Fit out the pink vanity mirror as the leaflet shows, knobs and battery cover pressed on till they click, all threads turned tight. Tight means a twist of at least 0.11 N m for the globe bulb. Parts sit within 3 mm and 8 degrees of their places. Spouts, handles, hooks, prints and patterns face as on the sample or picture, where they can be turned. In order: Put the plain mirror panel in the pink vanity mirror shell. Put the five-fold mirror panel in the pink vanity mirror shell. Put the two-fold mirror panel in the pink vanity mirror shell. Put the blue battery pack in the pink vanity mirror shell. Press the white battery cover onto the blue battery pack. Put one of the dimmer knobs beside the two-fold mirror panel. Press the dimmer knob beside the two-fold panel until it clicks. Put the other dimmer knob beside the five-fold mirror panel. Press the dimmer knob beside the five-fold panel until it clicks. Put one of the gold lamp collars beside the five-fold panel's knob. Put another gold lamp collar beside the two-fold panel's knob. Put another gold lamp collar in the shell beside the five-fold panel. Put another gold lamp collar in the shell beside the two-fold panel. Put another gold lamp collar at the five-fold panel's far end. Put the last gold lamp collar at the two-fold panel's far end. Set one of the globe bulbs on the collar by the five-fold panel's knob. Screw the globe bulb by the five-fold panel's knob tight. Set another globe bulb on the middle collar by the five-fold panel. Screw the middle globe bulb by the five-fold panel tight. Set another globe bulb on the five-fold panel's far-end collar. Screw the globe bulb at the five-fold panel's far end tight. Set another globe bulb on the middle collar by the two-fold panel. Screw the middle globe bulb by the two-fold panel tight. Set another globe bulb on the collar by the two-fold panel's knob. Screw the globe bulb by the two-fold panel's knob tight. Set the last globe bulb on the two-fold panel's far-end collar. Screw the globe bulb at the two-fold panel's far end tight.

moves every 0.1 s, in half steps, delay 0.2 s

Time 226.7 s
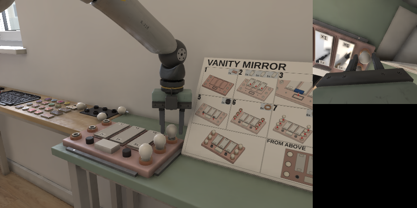C518 R508576410500600500600500510043e447472362

R500500500500404500500
R500500500500418500500
R500500500500452500500
hold
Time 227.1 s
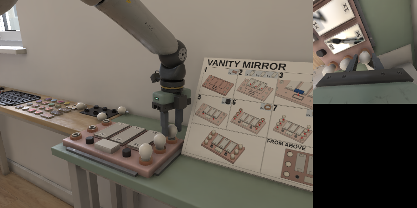C518 R508576410500600500567500574043e450474357

R500500502500498500500
hold
R500500500500500500494
hold
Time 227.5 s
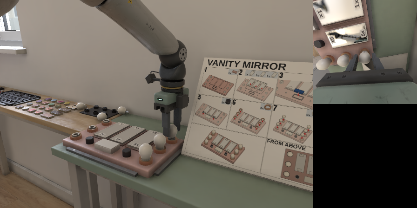C518 R509576410500600500562500579043e450474356

R500500500500502500494
hold
R500500500500506500494
R500500500500534500500
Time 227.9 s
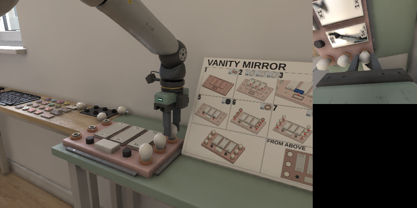C518 R508576410500600500563500578034e450474356

R500502500500566500500
R500502500500590500500
R500502500500604500500
R500502500500608500500
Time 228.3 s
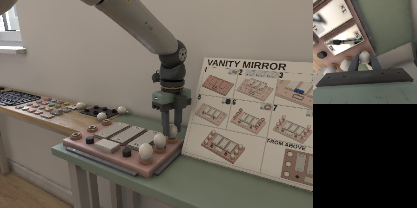C518 R508576410500600500590500544034e448473360

R500502500500608500500
R500502500500608500500
R500502500500608500500
R500502500500610500500
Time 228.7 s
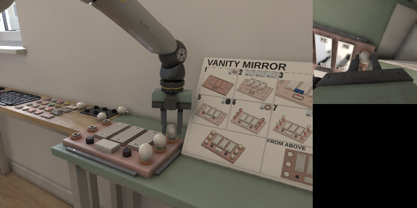C518 R508576410500600500593500463034e445471366

R500502500500610500500
R500502500500608500500
R500502500500608500500
R500502500500608500500
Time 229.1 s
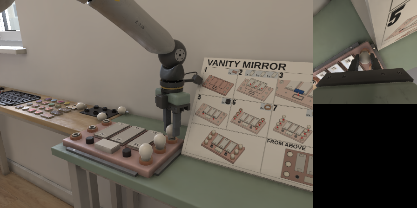C518 R508576410500600500535500406034e441471372

R500502500500608500500
R500502500500608500500
R500502500500608500500
R500502500500610500500
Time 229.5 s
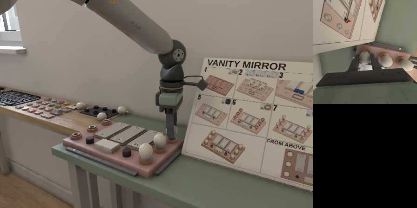C518 R508576410500600500455500410034e437472378

R500502500500608500500
R500502500500608500500
R500502500500610500500
R500502500500610500500
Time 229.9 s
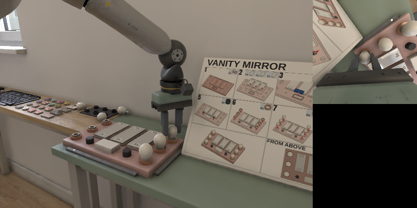C518 R508577410500600500404500473034e434473385

R500502500500606500500
R500502500500596500500
R500502500500580500500
R500502500500548500500
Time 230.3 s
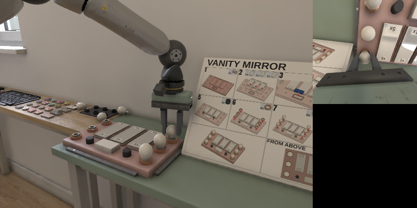C518 R508577410500600500413500549034e431476390

hold
R500502500500502500500
hold
R500502500500500500510
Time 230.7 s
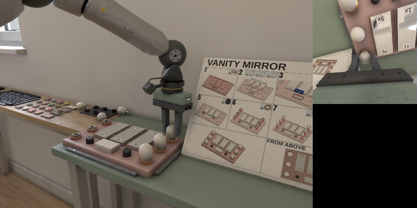C518 R508577410500600500426500567034e430477392

R500502500500500500509
hold
hold
R500498500500494500500
R500498500500464500500e503498496
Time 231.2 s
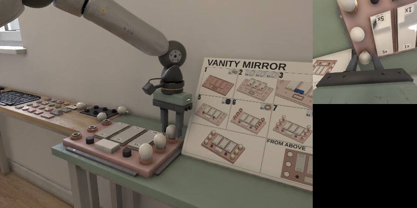C518 R508577410500600500426500567043e430477392

R500500500500432500500
R500500500500410500500
R500500498500398500500
R500500500500392500500
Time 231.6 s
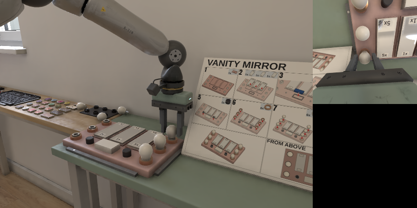C518 R508577410500600500407500537043e431475389

R500500500500390500500
R500500500500390500500
R500500500500392500500
R500498500500392500500
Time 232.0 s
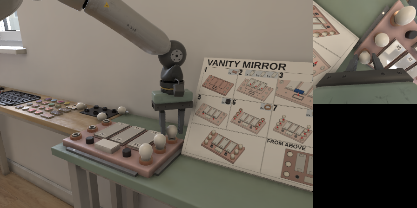C518 R508577410500600500410500457043e435473383

R500500500500392500500
R500502500500392500500
R500500500500392500500
R500500500500392500500
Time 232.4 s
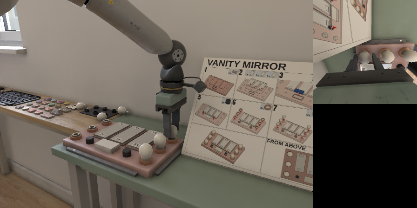C518 R508577410500600500470500404043e439471376

R500500500500392500500
R500500500500390500500
R500498500500392500500
R500500500500392500500
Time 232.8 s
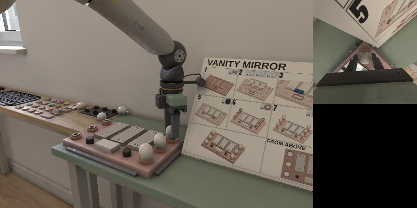C518 R508577410500600500551500414043e442471370

R500500500500392500500
R500500500500392500500
R500500500500390500500
R500502500500392500500
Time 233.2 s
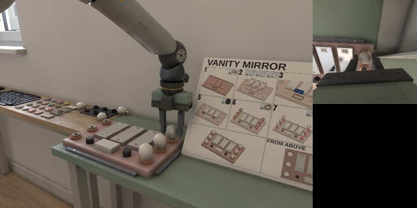C518 R508577410500600500598500479043e446472363

R500502500500394500500
R500500500500402500500
R500500500500420500500
R500500500500454500500
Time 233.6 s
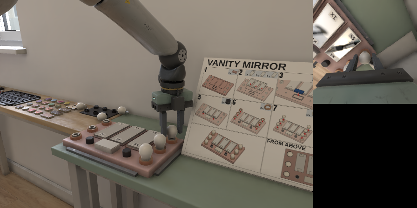C518 R508577410500600500582500557043e450474357

R498500500500484500500
hold
hold
R502500500500502500493
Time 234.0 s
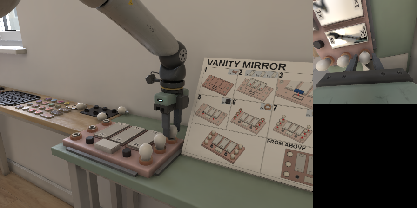C518 R508577410500600500562500579043e451474356

hold
R500500500500500500493
hold
R500500500500506500500
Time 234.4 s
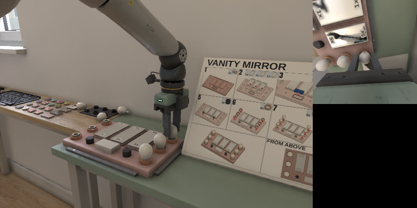C518 R508577410500600500562500578034e451474356

R500500500500534500500
R500500500500566500493
R498500500500590500500
R498500500500604500500
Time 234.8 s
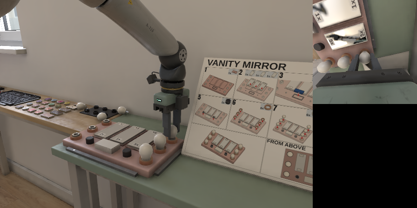C518 R508577410500600500575500566033e450474358

R500500500500608500500
R500500500500608500500
R500500500500608500500
R500500500500608500500
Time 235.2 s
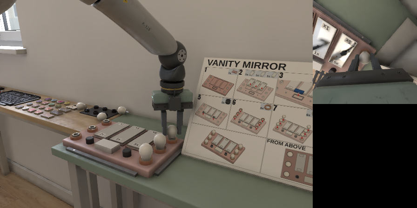C518 R508577410500600500600500494033e446472364

R500500500500608500500
R500500500500610502500
R500500500500610502500
R500500500500608500500
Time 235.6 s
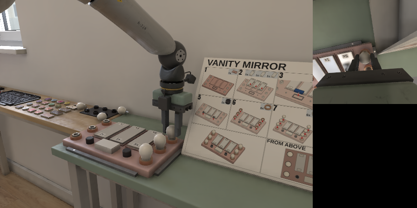C518 R508577410500600500554500416033e442471370

R500500500500608500500
R500500500500608500500e479504535
R500502500500610500500
R500502500500608500500
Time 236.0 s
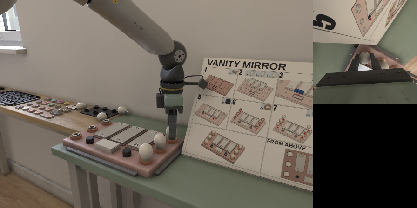C518 R508577410500600500485500401033e438472377

R500502500500608500500
R500502500500608500500
R500502500500610500500
R500502500500610500500
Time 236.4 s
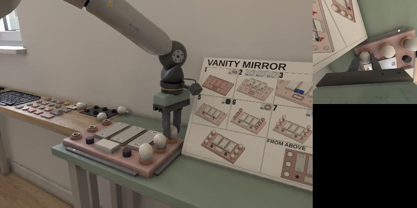C518 R508577410500600500417500445033e435473384

R500502500498608500500
R500502500498606500500
R500502500500598500500
R500502500500582500500
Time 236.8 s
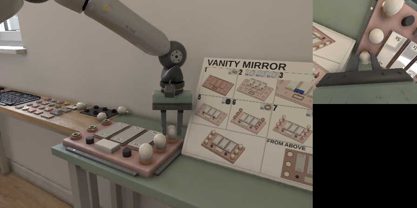C518 R508577410500600500403500524033e431476390

R500500500500550500500
hold
R498500500500504500500
hold
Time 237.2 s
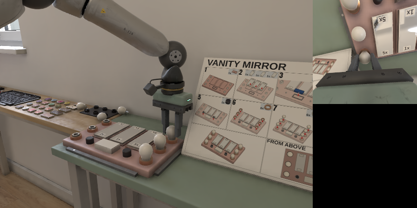C518 R509577410500600500425500566033e430477392

R498500500500502500510
hold
R500500500
hold
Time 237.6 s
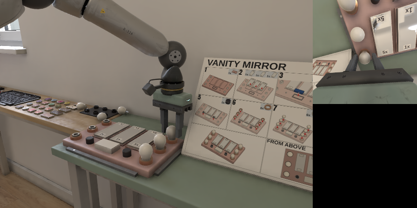C518 R508577410500600500426500567043e430477392

R500496500
R500474500
R500454500502494502500
R493456505507472505500
R486472512515450510500
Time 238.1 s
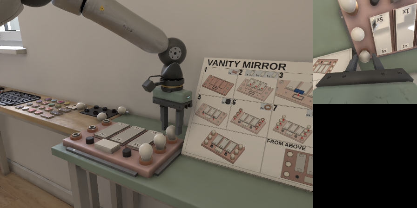C518 R508572410500600501425499566043e429475391

R482486516520436513500
R482496516523430511500
R481500518527430510500
R479500521529430508500
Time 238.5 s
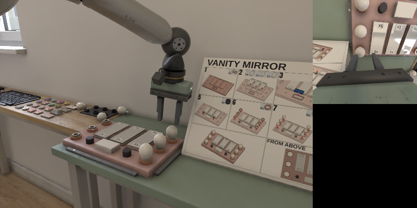C518 R505568413489599512404486525043e433471383

R466502529532432504500
R447504545534434503500
R427508562532442501500
R410510576526454500500e480484509
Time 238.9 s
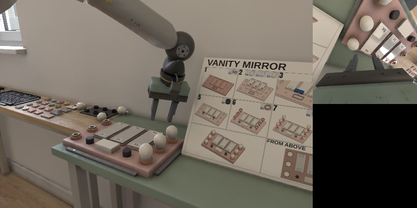C518 R495569422474593527408484465043e437470377

R401510585520466499500e471484522
R403512585516474498500
R404510581514478498500
R404510581512480498500
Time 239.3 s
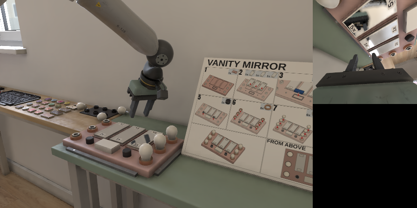C518 R476571438468589533418492443043e432467380

R403512583512482498500
R406512582514482498500
R411510574514482500500
R422508566512484500500
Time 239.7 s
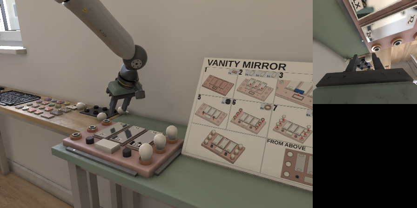C518 R455574457464586536428499431043e426466385

R440506552508488497500
R458504537506492499500
R479504517
R495506505
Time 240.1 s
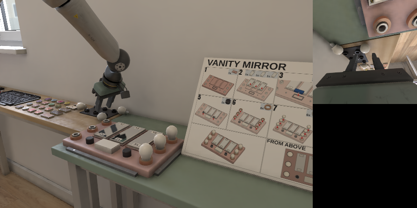C518 R441575468462584539435505424043e423468390

R500506500
R500504500
hold
hold
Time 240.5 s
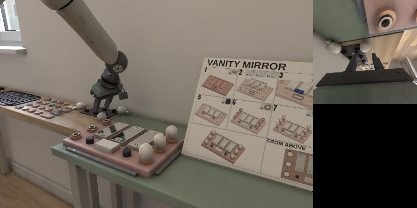C518 R441576469461584539435505424043e423468390

hold
R500518500500498500500
R500534500
R500540500500498500500
R500532500
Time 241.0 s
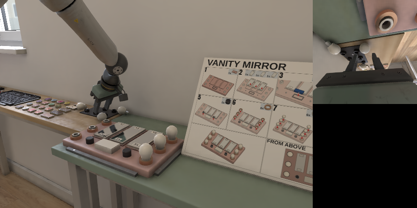C518 R440580469461584538436505423043e425471391

R502526498
R502518498
R500510500
hold
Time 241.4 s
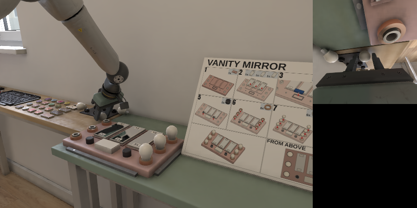C518 R441586469461584538436505423043e427474392

hold
hold
R500500500500500500494
hold
R500500500500500500494
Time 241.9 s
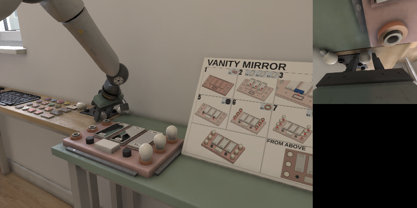C518 R441586469461584538436505423037e427474393

hold
R500500500500500500494
hold
R500488500
R500466500
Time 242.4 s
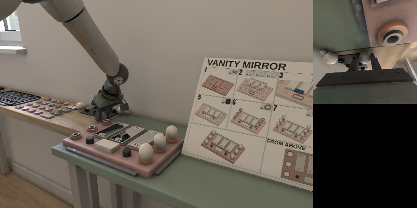C518 R441586469461584538436505423033e427474393

R501444494505494495500
R502428484510482483500
R502438474518468472500
R501466466525456463500
